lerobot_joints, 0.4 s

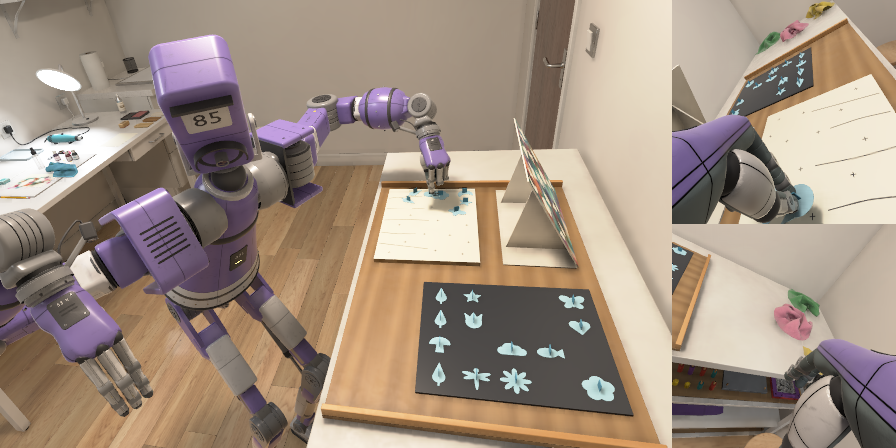R joints -32 77 114 132 101 -98 31, 316 -367 1117, 0 0 -100, 100 0 0, 96, tips 15 -12 123, 21 106 124, 4 106 125, -13 107 122. L joints 120 124 -86 107 127 -70 -60, 279 492 961, 6 -7 -100, -79 61 -8, 0, tips 15 -39 125, 17 -50 125, 7 -44 65, -10 -41 58. Torso joints 365. Camera 850 -426 1587, -61 57 -55, 74 66 -13
{"right_j1.pos": -32.3, "right_j2.pos": 77.1, "right_j3.pos": 113.6, "right_j4.pos": 132.3, "right_j5.pos": 100.8, "right_j6.pos": -98.3, "right_j7.pos": 30.7, "right_grip.pos": 100, "right_thumb_x.pos": 14.9, "right_thumb_y.pos": -12.0, "right_thumb_z.pos": 123.1, "right_index_x.pos": 21.1, "right_index_y.pos": 105.6, "right_index_z.pos": 124.2, "right_middle_x.pos": 3.9, "right_middle_y.pos": 106.3, "right_middle_z.pos": 125.3, "right_ring_x.pos": -12.6, "right_ring_y.pos": 106.7, "right_ring_z.pos": 121.6, "left_j1.pos": 119.9, "left_j2.pos": 123.8, "left_j3.pos": -86.0, "left_j4.pos": 106.6, "left_j5.pos": 127.5, "left_j6.pos": -70.3, "left_j7.pos": -60.0, "left_grip.pos": 0, "left_thumb_x.pos": 14.7, "left_thumb_y.pos": -39.2, "left_thumb_z.pos": 125.0, "left_index_x.pos": 17.3, "left_index_y.pos": -50.4, "left_index_z.pos": 125.3, "left_middle_x.pos": 6.7, "left_middle_y.pos": -43.8, "left_middle_z.pos": 65.3, "left_ring_x.pos": -9.9, "left_ring_y.pos": -41.5, "left_ring_z.pos": 58.1, "t1.pos": 364.7}

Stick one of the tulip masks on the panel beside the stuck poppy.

{"right_j1.pos": -32.3, "right_j2.pos": 77.1, "right_j3.pos": 113.6, "right_j4.pos": 132.3, "right_j5.pos": 100.8, "right_j6.pos": -98.3, "right_j7.pos": 30.7, "right_grip.pos": 100, "right_thumb_x.pos": 14.9, "right_thumb_y.pos": -12.0, "right_thumb_z.pos": 123.1, "right_index_x.pos": 21.1, "right_index_y.pos": 105.6, "right_index_z.pos": 124.2, "right_middle_x.pos": 3.9, "right_middle_y.pos": 106.3, "right_middle_z.pos": 125.3, "right_ring_x.pos": -12.6, "right_ring_y.pos": 106.7, "right_ring_z.pos": 121.6, "left_j1.pos": 119.4, "left_j2.pos": 124.7, "left_j3.pos": -90.0, "left_j4.pos": 107.9, "left_j5.pos": 125.8, "left_j6.pos": -65.2, "left_j7.pos": -59.4, "left_grip.pos": 0, "left_thumb_x.pos": 15.9, "left_thumb_y.pos": -49.0, "left_thumb_z.pos": 121.4, "left_index_x.pos": 18.1, "left_index_y.pos": -44.2, "left_index_z.pos": 123.2, "left_middle_x.pos": 6.7, "left_middle_y.pos": -43.8, "left_middle_z.pos": 65.2, "left_ring_x.pos": -9.9, "left_ring_y.pos": -42.5, "left_ring_z.pos": 58.1, "t1.pos": 364.7}
